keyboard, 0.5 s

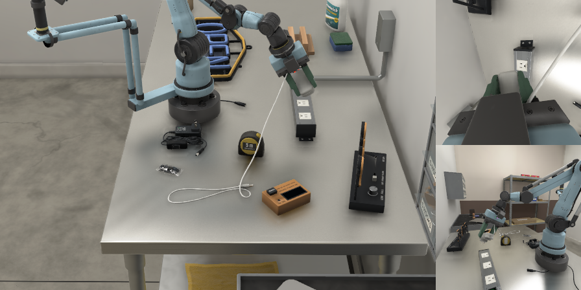R 226 911 1677, 48 88 -1, -87 48 -9, 40. Camera 1053, -1 55 84, 100 2 0

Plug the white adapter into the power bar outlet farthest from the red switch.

> d7 f2 w6 k19 q33 j1 x10
